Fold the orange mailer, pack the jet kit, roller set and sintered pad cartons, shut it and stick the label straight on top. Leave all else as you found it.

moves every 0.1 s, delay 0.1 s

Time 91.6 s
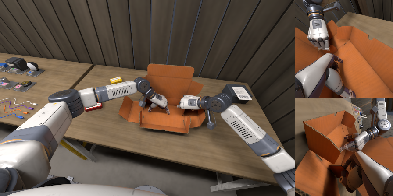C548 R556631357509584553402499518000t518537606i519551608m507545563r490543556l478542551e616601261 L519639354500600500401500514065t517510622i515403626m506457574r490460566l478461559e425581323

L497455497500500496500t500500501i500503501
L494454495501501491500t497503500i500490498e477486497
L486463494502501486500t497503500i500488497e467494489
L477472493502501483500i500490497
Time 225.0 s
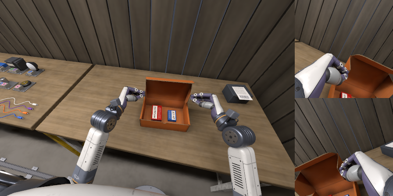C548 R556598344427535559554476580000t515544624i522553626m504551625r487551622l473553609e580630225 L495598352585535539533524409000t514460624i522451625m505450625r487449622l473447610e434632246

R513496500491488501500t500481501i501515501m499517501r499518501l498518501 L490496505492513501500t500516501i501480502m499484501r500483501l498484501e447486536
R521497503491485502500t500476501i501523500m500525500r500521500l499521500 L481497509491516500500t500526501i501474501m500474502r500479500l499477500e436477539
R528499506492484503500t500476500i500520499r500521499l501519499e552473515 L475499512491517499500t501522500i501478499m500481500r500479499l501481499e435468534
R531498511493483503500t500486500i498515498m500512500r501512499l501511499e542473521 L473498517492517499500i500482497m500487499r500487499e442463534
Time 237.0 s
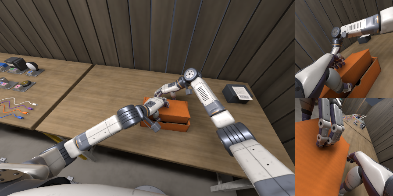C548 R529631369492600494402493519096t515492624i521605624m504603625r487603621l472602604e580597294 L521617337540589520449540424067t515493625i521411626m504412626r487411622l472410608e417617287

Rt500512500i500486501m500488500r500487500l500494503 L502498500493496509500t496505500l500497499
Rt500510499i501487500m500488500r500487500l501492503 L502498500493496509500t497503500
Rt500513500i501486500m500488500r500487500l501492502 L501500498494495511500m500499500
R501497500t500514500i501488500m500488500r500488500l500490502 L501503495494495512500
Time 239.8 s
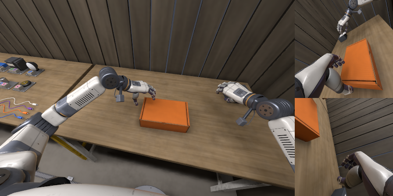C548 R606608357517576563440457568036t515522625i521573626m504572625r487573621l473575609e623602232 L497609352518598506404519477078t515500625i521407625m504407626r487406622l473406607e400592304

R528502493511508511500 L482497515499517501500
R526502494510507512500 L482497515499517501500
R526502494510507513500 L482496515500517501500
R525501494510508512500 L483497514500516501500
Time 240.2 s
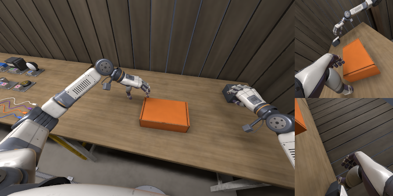C548 R617608355512567573457437565036t515522625i521573626m504572625r487573621l473575609e622604223 L489607358518598500402518502078t515500625i521407625m504407626r487406622l473406607e402588308

R525502494510508513500 L490498509500510500500
R523502495509508514500 L497499503500504500500
R522501495508508514500
R522501495508508514500
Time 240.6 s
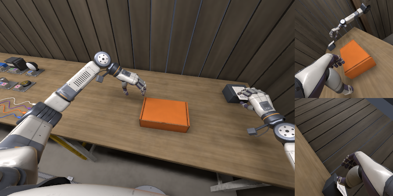C548 R628608352509558581480422559036t515522625i521573626m504572625r487573621l473575609e615611220 L485606361518598498403518514078t515500625i521407625m504407626r487406622l473406607e404587310

R522501495508507514500
R523503496507507513500
R530511498504505508500
R535521502502502504500
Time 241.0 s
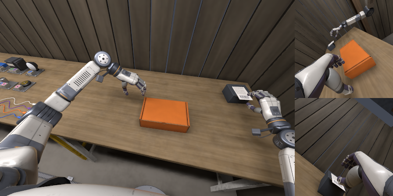C548 R638609351507551586502414551036t515522625i521573626m504572625r487573621l473575609e603620225 L485606361517598498403518514078t515500625i521407625m504407626r487406622l473406607e404587310

R526533511
R512539518
R502526514
hold
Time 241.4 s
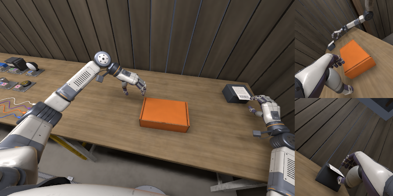C548 R647621355506550586504413550036t515522625i521573626m504572625r487573621l473575609e597623236 L485606361517598498403517514078t515500625i521407625m504407626r487406622l473406607e404587310

R500500499
hold
hold
hold
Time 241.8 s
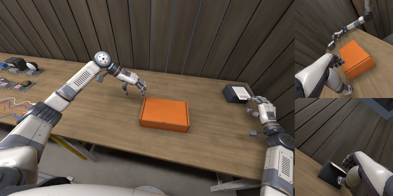C548 R647624356506550586504413550036t515522625i521573626m504572625r487573621l473575609e596623238 L485606362517598498403517514078t515500625i521407625m504407626r487406622l473406607e404587310

R502501518t500506500i500494500m500495500r500495500l500495500
R505501533e505491533
R504501530i500494500m500495500l500495500e504491529
R502501517t500505500i500493500m500495500r500495500l500495500e502495516
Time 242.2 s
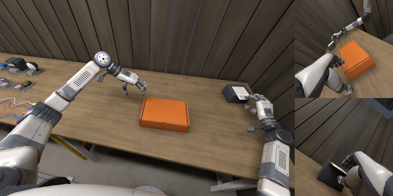C548 R648624365506550586504413550026t515527625i521567626m504568625r487569621l473571609e598620248 L485606361517598498403517514078t515500625i521407625m504407626r487406622l473406607e404587310

R500500507t500504500i500494500m500495500r500495500l500495500e500498506
R500499501t499504500i500493500m500495500l500495500e500499502
Rt499504500i500493500m500495500r500495500l500495500e500500499
Rt500505500i500493500m500495500r500495500l500495500
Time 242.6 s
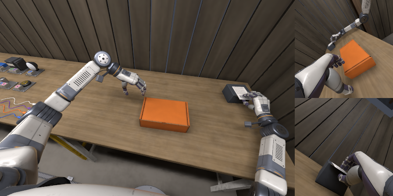C548 R649624368506550586504413550015t515531625i521560626m504562626r487564621l472565609e598620250 L485606362517598498403518514078t515500625i521407625m504407626r487406622l473406607e404587310

Rt500505500i500493500m500495500r500495500l500495500
R500500500t500505500m500494500r500495500l500495500
Rt500505500i500498499m500494500r500495500l500495500
Rt500505500m500494500r500495500l500495500
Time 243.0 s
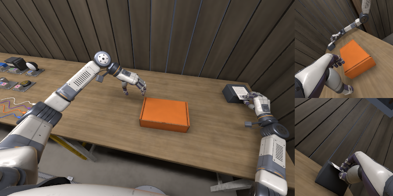C548 R649624367506550586504413550004t515536625i521555627m504556626r487558622l472559609e598620250 L485606361517598498403518514078t515500625i521407625m504407626r487406622l473406607e404587310

Rt500503499i500494498m500499499r500490500l500491500
Rt501507497i499492498m500498498
Rt501511495i499490497m500497497
Rt501512495r501497499
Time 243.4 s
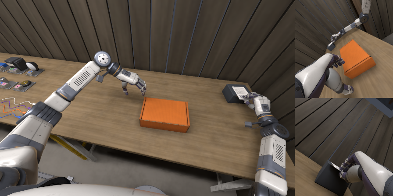C548 R649623367506550586503413550002t515537625i521553626m504554626r487551623l472551610e598620250 L485606362517598498403518514078t515500625i521407625m504407626r487406622l473406607e404587310

Rt501512496m500498499r501496498
R500503500t501510497i499491497
R500498500
R501491500
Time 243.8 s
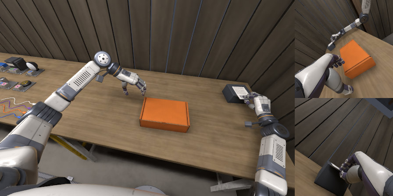C548 R649623368507550587503413549000t515539624i521553626m504553624r487551623l472549609e598620250 L485606362517598498403518514078t515500625i521407625m504407626r487406622l473406607e404587310

R501482500
R501474499 L500500500
R500471497
R499472495e516493486
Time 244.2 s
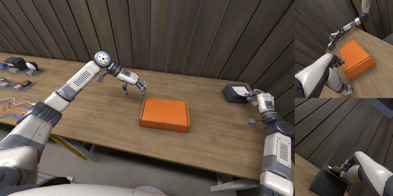C548 R649615367506550586504414550000t515540624i521551626m504553625r488547621l472549609e603618246 L485606361517598498403518514078t515500625i521407625m504407626r487406622l473406607e404587310

R499473494m500497499e518491484
R500474492e518490483
R500473491e518489483
R499476491e517489484
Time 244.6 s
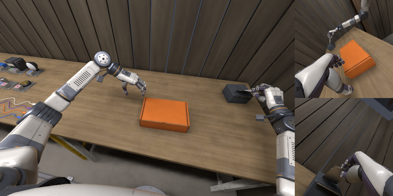C548 R649605365507550586504414550000t515540624i521551626m504553625r488547621l472549609e609615241 L485606361517598498403518514078t515500625i521407625m504407626r487406622l473406607e404587310

R499485495
hold
hold
hold
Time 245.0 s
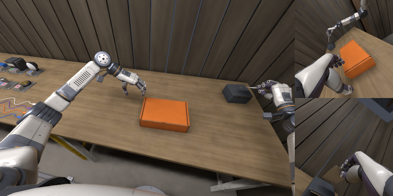C548 R648598362506550586504414550000t515540624i521551626m504553625r488547621l472549609e613612237 L485606361517598498403518514078t515500625i521407625m504407626r487406622l473406607e404587310

R481494497500501500500
R463488495t501508497i500493497m501496498e531472467
R462489494e551443467
R472496494501500500500e546439480
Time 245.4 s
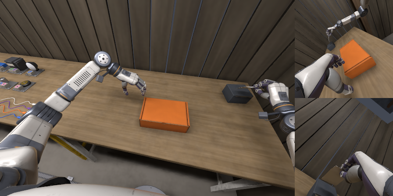C548 R641595362507550586504414550000t515540624i521551626m504553625r488547621l472549609e619607230 L485606361517598498403518514078t515500625i521407625m504407626r487406622l473406607e404587310

R479501495e527457492
R479499497e513477498
R472498496500501500500e508484500
R460499494e506488501
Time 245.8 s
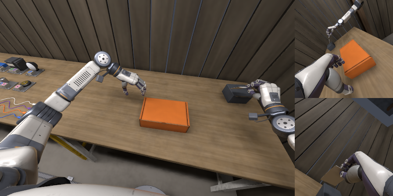C548 R630594359508550587504413549000t515540623i522551625m504553625r488547621l472549609e633587224 L485606361517598498403517514078t515500625i521407625m504407626r487406622l473406607e404587310

R454500492499501500500e502495503
R453501492499501500500i499494498e499503505
R453501493500501500500e496509508
R452501493e493514510
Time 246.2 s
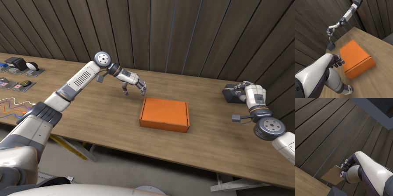C548 R608594356510550586506414550000t515540623i522551626m504553624r488547621l472549609e634586227 L485606362517598498403517514078t515500625i521407625m504407626r487406622l473406607e404587310

R451501492500501500500e490519511
R452500492
R453500493
R453501493500500500500t501508498m500496498
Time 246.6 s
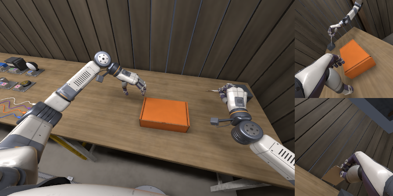C548 R587594353511550586506413550000t515540623i522551626m504553624r488547621l472549609e629595232 L485606361517598498403517514078t515500625i521407625m504407626r487406622l473406607e404587310

R452501493500501500500
R453500493
R452501492500501500500
R452501492
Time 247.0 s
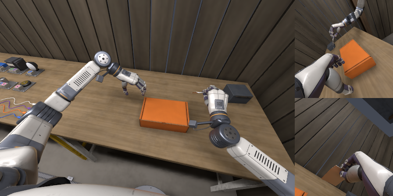C548 R567595349512550586507413550000t515540624i522551626m504552624r488547621l472549609e618607240 L485606361517598498403517514078t515500625i521407625m504407626r487406622l473406607e404587310

R452501492
R452501492500500500500t502508497m500495497
R453501493
R453502493
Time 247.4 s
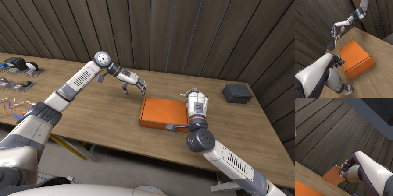C548 R546595346513550586507413550000t515540624i522551626m504552624r488547621l472549609e602618247 L485606361517598498403517514078t515500625i521407625m504407626r487406622l473406607e404587310

R454508493500500500500
R457517493
R470516494
R487508497500500500500
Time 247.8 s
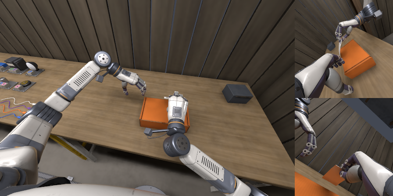C548 R529599343513550586507413550000t515540624i522551626m504552624r488547621l472549609e589624250 L485606361517598498403517514078t515500625i521407625m504407626r487406622l473406607e404587310

hold
hold
hold
hold
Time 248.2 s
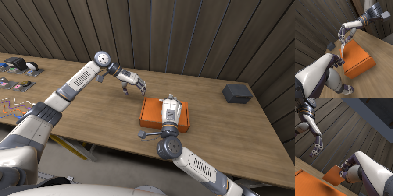C548 R525601342513550586507413549000t515540624i522551626m504552624r488547621l472549609e586626249 L485606361517598498403517514078t515500625i521407625m504407626r487406622l473406607e404587310

R500507500500498500500 L518502498500500502500t500494500i500508500m500507500r500507500l500507502
R500514500500496500500 L537504496499500504500t500489500i500513500m500512500r500512500l500512502e522499514
R501517498 L546504495499501505500t500489500i500512500m500512500r500512500l500513501
R501517495 L545504495500501506500t500490500i500512500m500512500r500512500
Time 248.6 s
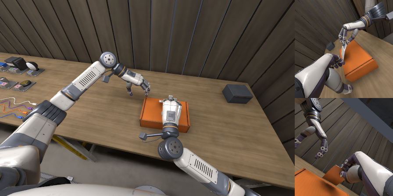C548 R525605342511550586506413550000t515540624i522551626m504552624r488547621l472549609e589625247 L495608360514599497402514514062t515493625i521416625m504415626r487415622l473416610e412587315

R499516493 L543504494500500506500t500490500i500512500m500512500r500512500l499508499
R498515492500499500500 L543504494500500505500t500490500i500511500m500512500r500512500l499504500
R499515492 L543507494500500505500t500490500i500505500m500506500r500505500l500505500
R500515493 L542510494500500505500t500498499i500502499m500502499r500504500l500504500
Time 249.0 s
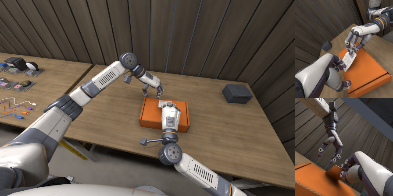C548 R525612339510550586505413550000t515540624i522551626m504552624r488547621l472549609e590626243 L514610358505600496401505515036t515481625i521430625m504429626r487429622l472425609e428586321

R499515493 L535518495500500505500t501487497i500508498m500505498l500504500
R498515493 L525526495500501504500t500497499i500501500m500502499
R499509496 L512525497t501488497i500505499m500504499
L504519499t499503501i500497501m500499501
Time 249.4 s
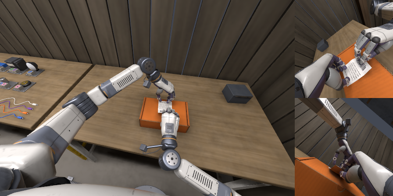C548 R524618336510550586505413550000t515540624i522551626m504552624r487547621l472549609e590626240 L527618356498600496401498516024t516472623i521434625m504433624r487431622l472429609e438588322

L500510500t500497500i500502500m500501500
Lt500492499i500504500m500501501
L498506500500500501500t499505502i500495502m500496502
Lt499507502i500494502m500495502
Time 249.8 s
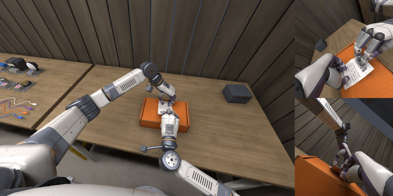C548 R524618337510550586505413550000t516540624i522551626m504552624r488547621l472549609e590626240 L528621356499600496401499516015t516467622i521437624m504436624r487431622l472429609e438589322

Lt499509502i500492502m500493503
Lt500507501i500492501
Rt501506498i499495498m501497498 Lt500506501i500491501m499493502
Rt500502499i500498499m500499499 Lt500506501m499493503
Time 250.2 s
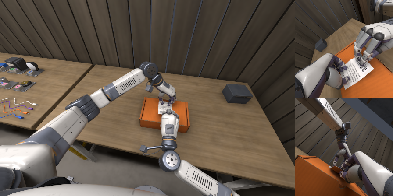C548 R524618337510550586505413550000t515540624i522551626m504552624r488547621l472549609e590626240 L528621356499600497401499516024t515473624i521433625m504434624r487431622l472429609e438589322

Rt500499500i500501500m500501500r500501500l500501500
Rt500497500i500503500m499503500r500504500l500504500 Li500495501m500493503
Rt500495500i500505500m500506500r500506500l499505500 Lm500492503
Rt500492500i500513501m500508501r500509500l499513501
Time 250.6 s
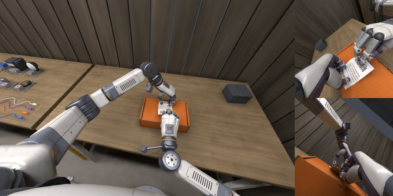C548 R524618337510550586505413550001t515537624i522553626m504553623r488549621l472551609e590626240 L528620356499600497401499516028t515475625i521430625m504433625r487431622l472429609e438589322

Rt500492500i500508500r500508500l500510500 Li500497501
R500500500t500493500r500509501 Li500498501m500491503
R500500499t500495500i499500499m500502501l501504499
R499500493r500504501
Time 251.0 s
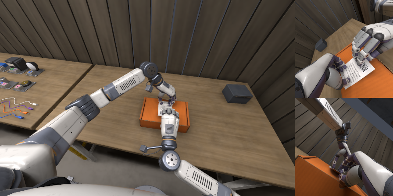C548 R524618337510550586505413550016t515530624i522562626m504560624r488559621l472562609e590626240 L528620356499600497401499516031t515477625i521430626m504433625r487431622l472429609e438589322

R498499487r500502500 Li500499500
R497499483 Lt499500500m500492503
R497499481 Lt499498500
R496497473t501499500 Lt499498499i500501500
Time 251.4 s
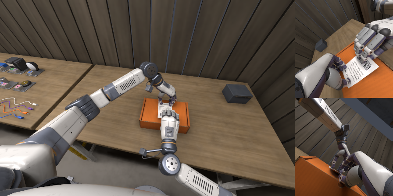C548 R524618333510550586505413550019t514528624i521562625m504561625r488562622l472564609e590626238 L528620356499600497401500516033t515478625i521429626m504430625r487431622l472429609e438589322

R495496467 Lt499497499m499495503
R497497478t501501500 Li500502500
Rt501502500 Lt500499500m499496503
hold
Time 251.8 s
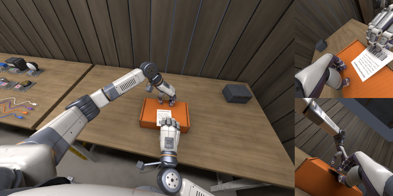C548 R522616321510550586505413550019t515527624i521562625m504561625r488562621l472564609e590627231 L528620356499600497401500516030t514475624i521430626m504430626r487431622l472429609e438589322

Rt500502501 Lm500496502
Rt500502501
Lm500496502
Rt499502500 Lm500497502
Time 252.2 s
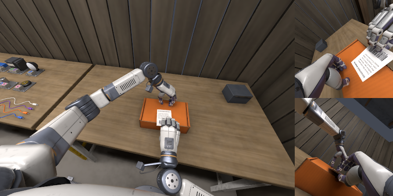C548 R522616321510550586505413550017t516530625i521562625m504561625r488562621l472564609e590627230 L528620356499600497401500516029t515475624i521431626m504430625r487431622l472429609e438589322

R501501502
hold
Lm499498502
hold
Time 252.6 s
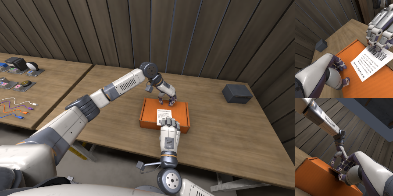C548 R522617321510550586505413550016t515531625i521562625m504561625r488562621l472564609e590627230 L528620356499600497401500516029t515475624i521431626m504430625r487431622l472429609e438589322

Rt500500499
R507494498t500487499i500511500m500512500r500510500l500511500 L497502502
R520483493t500476498i500518500m500517500r500517500l500516500 L497494501m500498502
R532480492t500474498m500517500r500515500l501514500e531485493 L498491495m500500501
R539485494t500479498r500510500l501508500e539478492 L499494483m500502499
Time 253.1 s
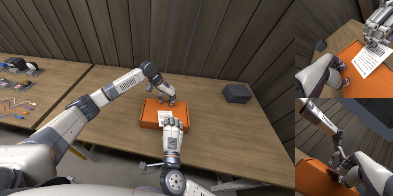C548 R528612319509550586505413550044t515516624i521575626m504574625r488574622l472576609e598623228 L527619355498600496401499516030t515475624i521431626m504428627r487431622l472429609e437588322

R543492497i500503500l500505500e541474490 L498502480m500503498
R544496499t500496499e542469489 L498507488
R544499501t500501500e539466490 L499509497
R544499503t500505501e537463490 L500509500
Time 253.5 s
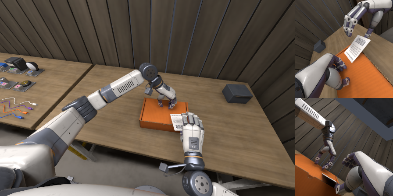C548 R546608318509550586505413550064t515501622i521580625m504580625r487580622l472583609e616610223 L527620349498600496401498516028t515475624i521431626m504431625r487431622l472429609e435591320

R544499504t500506501e534461491 L500508500
R544499506t500507501e531459493 L499506500500499501500
R544501508500501500500t500505501e527459494 L499501500
R543501510t500504501 L499493500m501498501
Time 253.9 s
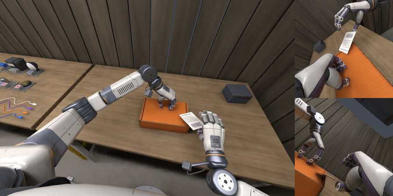C548 R565608320509550586505413550058t515508623i521580625m504580625r487580622l472583609e630592220 L527621349498600497401499515027t515475624i521432626m504433625r487431622l472429609e435591320

R543500510t500503501 L498490492
R543500510t500503501 L497494479
R534499507 L496502477m500501500
R516499503 L498507487e492503497
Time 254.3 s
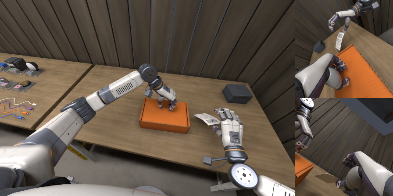C548 R584608324510550586506413550054t515512625i521580625m504580625r487580622l472583609e637577218 L526618343498600497401498515029t514475624i521431626m505431625r487431622l472429609e432592319

L500509497
L500510500
L500507500
Rt499500499 Lm499498501
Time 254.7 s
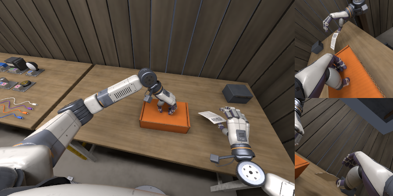C548 R586608325510550586506413550053t515512625i521580625m504580625r487581622l472583609e638576218 L526621341498600497401499515027t514475624i521432626m504433625r487431622l472429609e431592318

L498501500
L498493500i500499500
Rt500499500 L498490492m500498501
L497494479m501500500
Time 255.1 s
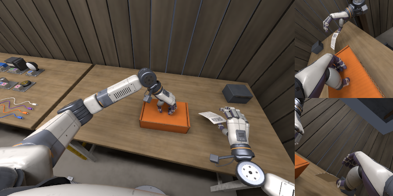C548 R586608324510550586506413550053t514513624i521580625m504580625r487581622l472583609e637576218 L525620341498600496401498515028t514475624i521431626m503431625r487431622l472429609e430592318

L497502476
L498507487
L499509497
Rt501500500 L500510500
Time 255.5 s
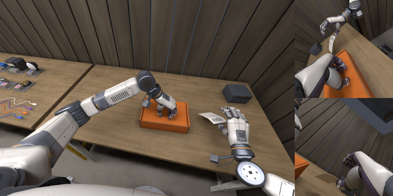C548 R586608325510550586506413550054t514512624i521580625m504580625r487581622l472583609e638576218 L524620334498600497401498515029t514475624i521431626m504431625r487431622l472429609e428593317

L500508500
Lm499499501
hold
Lt501500500
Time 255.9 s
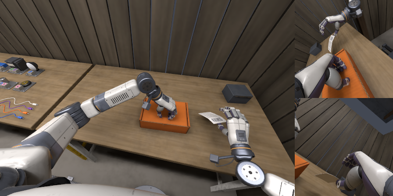C548 R586608325510550586506413550054t515512624i521580625m504580625r487581622l472583609e638576219 L525621334499600497401499515027t514475624i521432625m504433624r487431622l472429609e428594317

R500501501 Li501500500
hold
Lm500498502
hold
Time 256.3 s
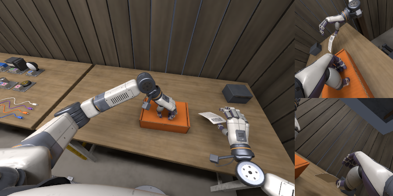C548 R586608325510550586506413550054t515512624i521580625m504580625r487581622l472583609e637576218 L525621334499600497401499515027t515475624i521432625m504433624r487431622l472429609e427594317

Rt500500501 L497498501t501511500i500489500m500487502r500490500l500490500
L493478503500499499500t501515500i500484500m500484502r500489500l500488500
L484464506500498496500t500511500i500488500m500483500r500489500l500491500
L467468511500498495500i500496500m500495499l500496500
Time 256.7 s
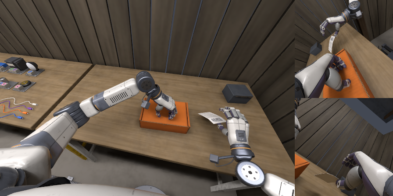C548 R586608324510550586506413550054t515511625i521580625m504580625r487581622l472583609e637576218 L522615334500600497401501514050t516485624i521420625m504420626r487422622l472419610e424591317

L454482514500498496500i500501500m500501499
Rt500500499 L449490517500498496500t500499500m500504500
L449493518500498496500m500503500
L448494518500498496500
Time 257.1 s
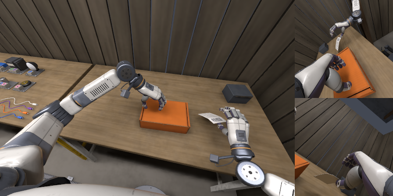C548 R586608324510550586506413550054t515512625i521580625m504580625r487581622l472583609e638576218 L503607341507600497401507511053t515487624i521419625m504419625r487419622l472417610e407588311

Rt499500500 L448494517500498496500
L448494517500499496500
L448494518500499496500
L448494518500498496500
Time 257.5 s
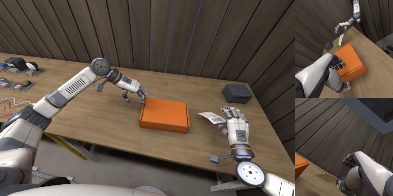C548 R586608324510550586506413550054t515512624i521580625m504580625r487581622l472583609e638576218 L481604349514599498401514509052t515486624i521419625m504420625r487419622l472417610e392585302

L457495514500498497500
L477497507
hold
Rt501500500
